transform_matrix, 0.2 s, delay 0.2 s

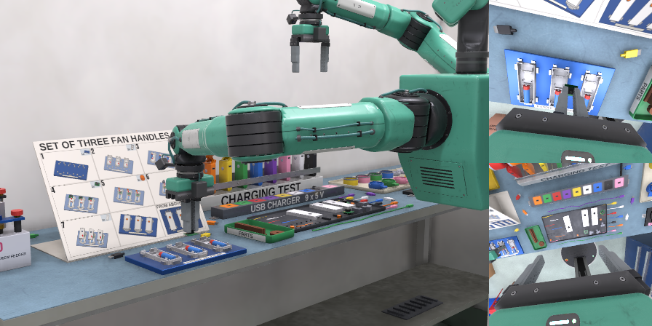R 536 36 1236, 0 0 -100, 0 -100 0, 110. L 468 528 865, 0 0 -100, 0 -100 0, 11. Base. Camera -766 1495 1255, 73 -67 -15, -68 -73 0
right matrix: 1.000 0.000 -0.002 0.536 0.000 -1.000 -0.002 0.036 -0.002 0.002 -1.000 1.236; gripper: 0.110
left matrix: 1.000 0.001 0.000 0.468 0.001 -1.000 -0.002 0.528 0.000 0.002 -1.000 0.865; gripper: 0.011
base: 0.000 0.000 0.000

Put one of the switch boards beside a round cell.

right matrix: 1.000 0.000 -0.001 0.536 0.000 -1.000 -0.002 0.036 -0.001 0.002 -1.000 1.236
left matrix: 1.000 0.010 0.005 0.470 0.010 -1.000 0.004 0.612 0.005 -0.004 -1.000 0.856; gripper: 0.008
